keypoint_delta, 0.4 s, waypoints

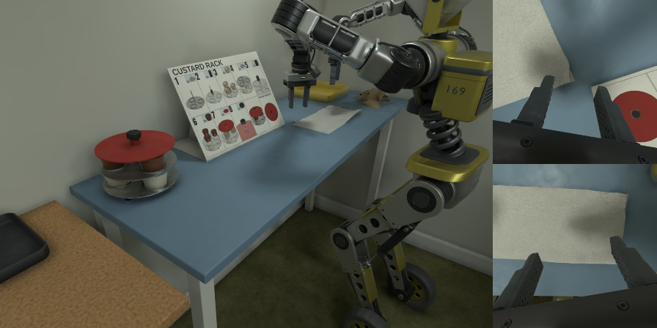R 359 315 1348, 0 100 -1, 41 0 91, 77. L 193 372 1195, 0 100 1, -96 0 -26, 46. Base. Camera 463, 0 46 89, 100 0 0

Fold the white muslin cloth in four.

R484508460479501507519501494 L492458461483501472522500526 B500500500
